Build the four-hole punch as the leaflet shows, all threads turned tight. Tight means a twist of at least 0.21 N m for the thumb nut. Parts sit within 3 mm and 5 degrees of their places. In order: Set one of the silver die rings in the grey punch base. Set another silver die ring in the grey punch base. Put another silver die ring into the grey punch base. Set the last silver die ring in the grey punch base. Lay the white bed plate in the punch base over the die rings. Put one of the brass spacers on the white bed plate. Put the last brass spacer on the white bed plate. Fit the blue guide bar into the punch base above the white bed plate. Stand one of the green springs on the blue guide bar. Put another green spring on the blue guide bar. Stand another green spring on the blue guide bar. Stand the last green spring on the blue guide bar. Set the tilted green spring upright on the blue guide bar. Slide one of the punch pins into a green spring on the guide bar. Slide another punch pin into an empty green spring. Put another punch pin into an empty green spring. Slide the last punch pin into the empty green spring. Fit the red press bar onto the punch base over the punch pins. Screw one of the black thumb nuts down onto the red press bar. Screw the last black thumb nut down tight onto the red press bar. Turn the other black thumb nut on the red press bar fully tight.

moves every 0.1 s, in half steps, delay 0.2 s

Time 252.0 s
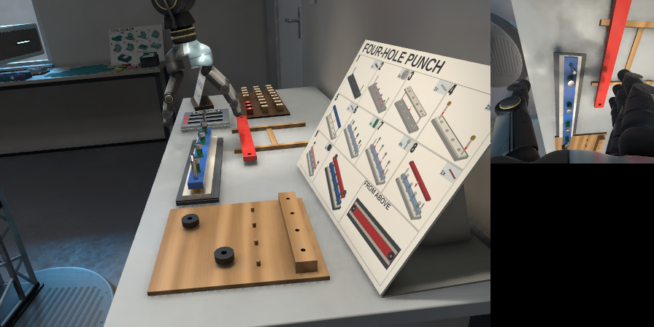C523 R466565479510600501599490505152t500409676i530589678m500589678r470589678e414390482

R500486500t500510500i500490500m500490500r500490500
R500480500t500509500i500490500m500490500r500490500
R500474500t500507500i500490500m500490500r500489500
R505472502501498502500t500506500i500489500m500490500r500489500
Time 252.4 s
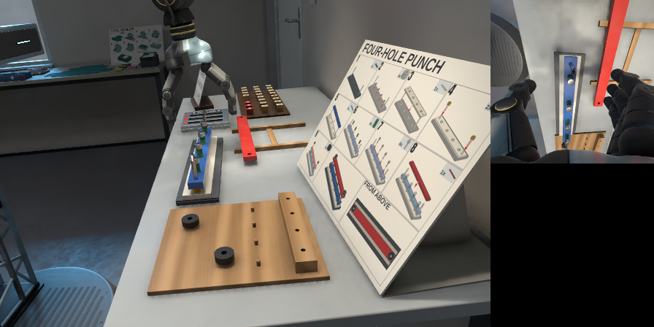C523 R466562479510600501599490505130t500422676i530575678m500575678r470575678e411387482

R513472506499498504500t500506499i500489500m500489499r500489499
R525476511499500504500t500507499i500489500m500489499r500489499
R535484515498500507500t500508499i500489500m500489500r500489500
R542492517499498509500t500509500i500488500m500489500r500489500
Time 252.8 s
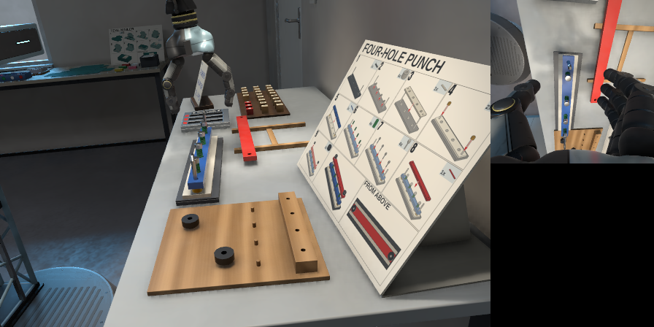C523 R468557480508600501599492506112t500428676i530563678m500563678r470563678e408385483

R543494519499498509500t500509500i500488500m500489500r500489500
R542494517500500506500t500510500i500488500m500489500r500489500
R541494520501500504500t500510500i500489500m500489500r500488500e513520521
R540494518501498502500t500511500i500489500m500488500r500488500e513520519
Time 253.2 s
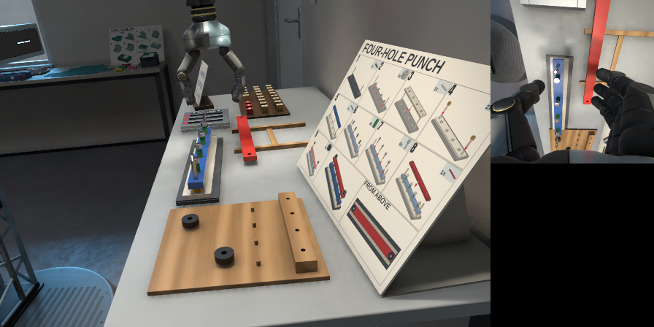C523 R476555483502600500600498507090t500437676i530549678m500550678r470550678e410389488

R541494520499498503500t500510500i500489500m500488500r500488500
R540498518t500510500i500495500m500495500r500495500
R539506516t500511500i500495500m500496500r500495500
R532516512t500512500m500497500
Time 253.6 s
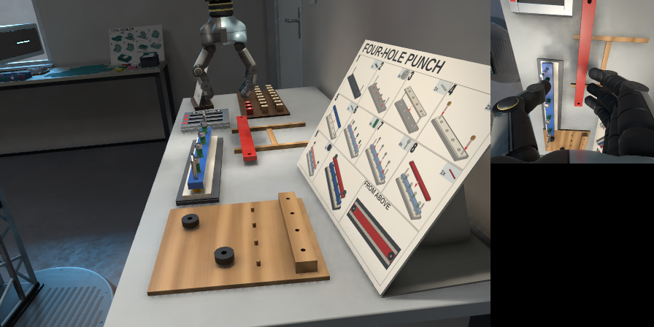C523 R485553488499600500600501508065t500449676i530536678m500537678r470536678e413393492

R522526509501498497500t500512500
R510532505t500502500i500498500
R505532502t500503499i500497500m500496500r500497500
R501530502t500502500i500500501m500499500r500500501
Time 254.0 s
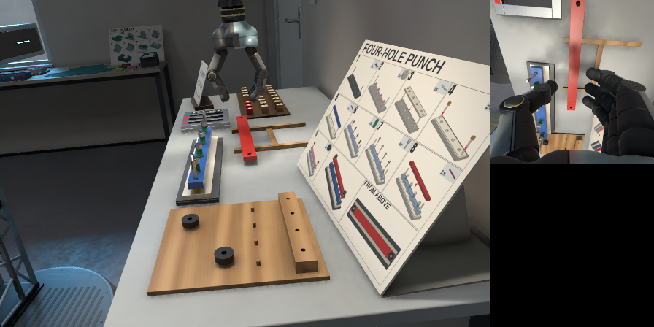C523 R491559490500600500600500509049t500462676i530533678m500533678r470533678e418399494

R500528500t500502500i500499500r500501500
R499526498t500505500m500499500r500499500
R499524498t500502500i500501500m500501500r500501500
R500520500t500502500i500501500
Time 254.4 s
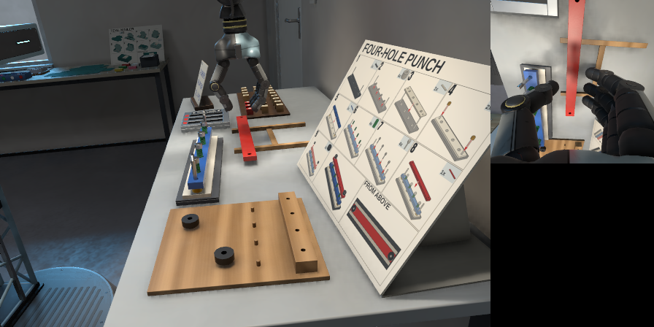C523 R491565490500600500600500509045t500463676i530531678m500532678r470532678e421403494

R500518500r500501500
R500516500
R500514500
R500510500
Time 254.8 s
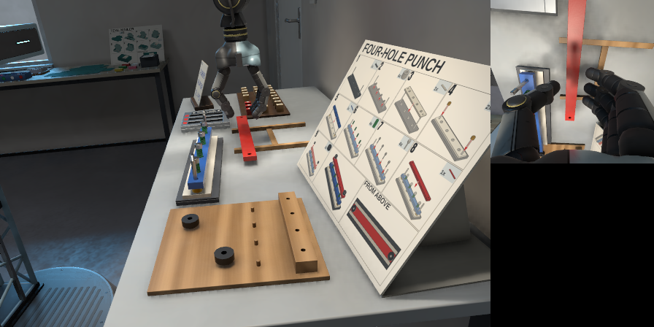C523 R491569490500600500600500509044t500465676i530532678m500532678r470533678e423405494

R500508500
hold
R499502498
hold
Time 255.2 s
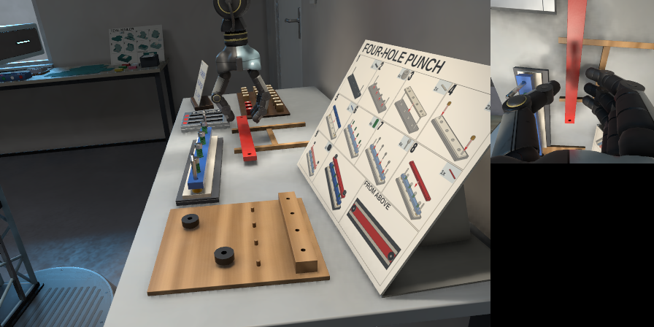C523 R491571491500600500600500509044t500465676i530532678m500533678r470533678e424407494

hold
hold
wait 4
R500512500499500498500
R500526500500500494500
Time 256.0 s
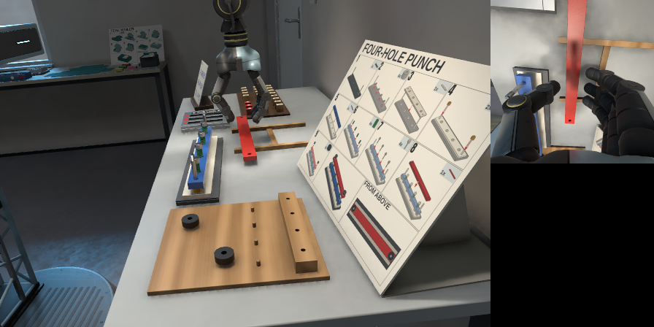C523 R491571490500600500600500509044t500465676i530532678m500533678r470533678e424407494

R500536500501502491500
R499540498502502493500
R499538498501500496500
R502534499
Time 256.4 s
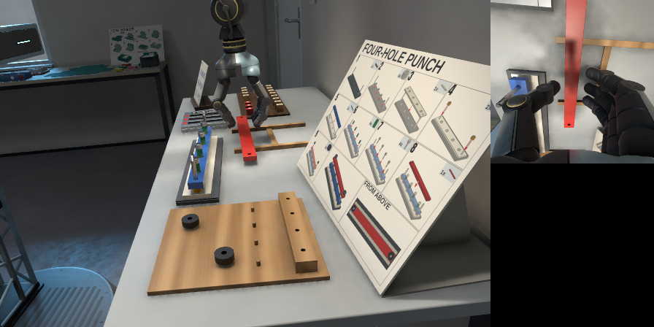C523 R492576490504600500600496508044t500465676i530532678m500533678r470533678e426409494

R501526502
R500518500
hold
hold
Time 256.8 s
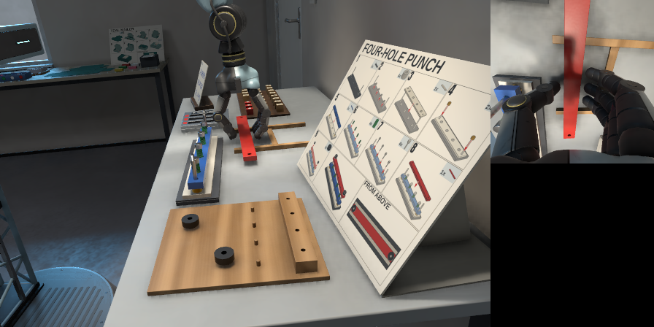C523 R492584490506600501600494508044t500465676i530532678m500533678r470533678e430414493

hold
Rt500503500i500496500m500497500r500496500
Rt500505500i500495500m500496500r500495500
Ri500495500m500496500r500495500
Rt500505500i500495500m500496500r500495500
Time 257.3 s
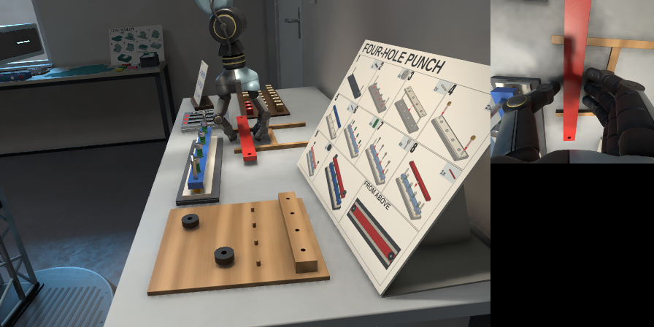C523 R492584490506600501599494508042t500466676i530531678m500531678r470531678e430414493

Rt500505500i500495500m500496500r500495500
Ri500495500m500496500r500495500
Rt500505500i500499500m500496500r500495500
Rt500499500m500496500r500500499
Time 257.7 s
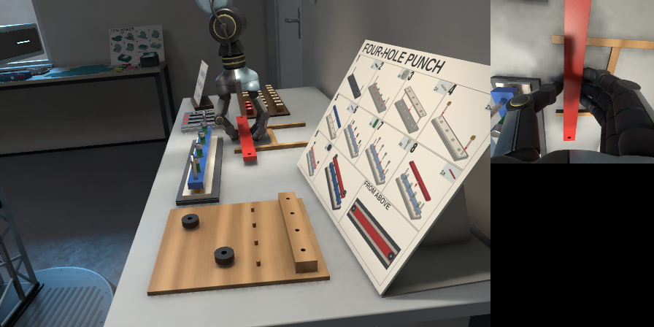C523 R492584490506600501599494508033t500471676i530526678m500527678r470526678e430414493

Rt500501499i500498499m500501500r500499499
Rt500510497i500493498m500496499r500494498
Rt500519493i500489496m500492497r500489497
Rt500525490i500485495m500487496r500486496
R500500500r500486496
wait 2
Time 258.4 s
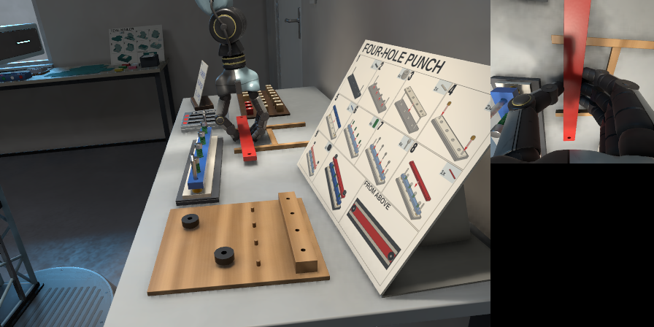C523 R492584490506600501599494508026t500474675i530523678m500524677r470523678e430415493

R500494500
R500486500
R500476500
R499470498
R500462500
R500462500
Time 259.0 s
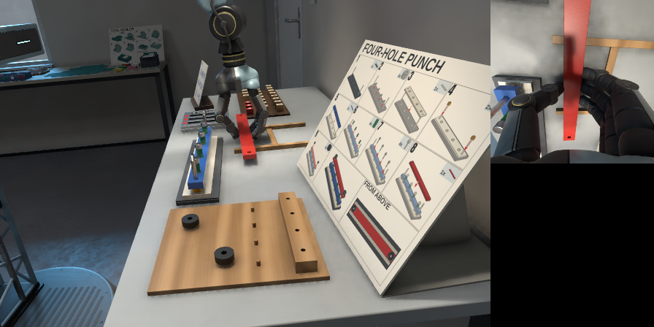C523 R492582490506600501600494508026t500474675i530523678m500524678r470523678e429413493

R500470500
R500482500
R500492500
hold
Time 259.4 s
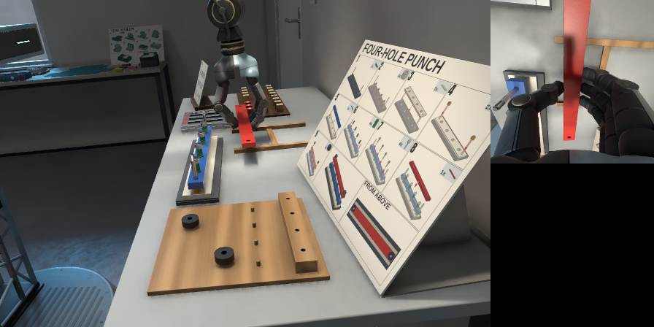C523 R492575490506600501599494508026t500474675i530523678m500524678r470523678e426408493

hold
R499486496e492494507
R496472493e486484503
R485458475501500502500
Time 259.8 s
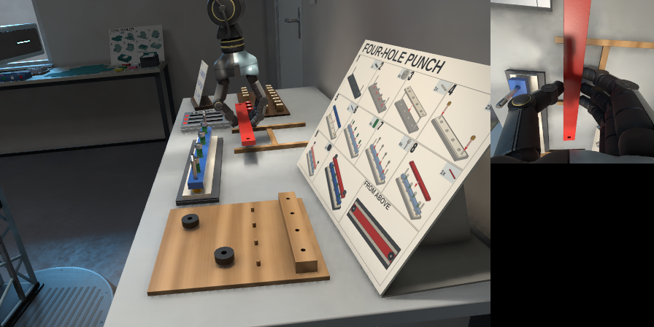C523 R492574490506600501599494508026t500474675i530523678m500524678r470523678e425407493

R474448454499502504500
R465442436499502504500
R458440428500502506500
R453446419
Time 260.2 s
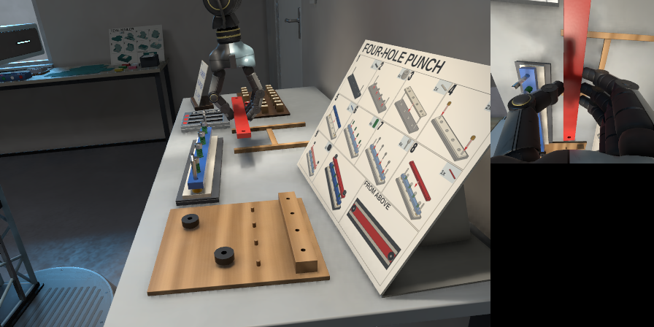C523 R489567485504600500600496508026t500474675i530523678m500524678r470523678e421401490

R452458415499502503500
R450476416498502501500
R450492418499502498500
R457502424499502496500
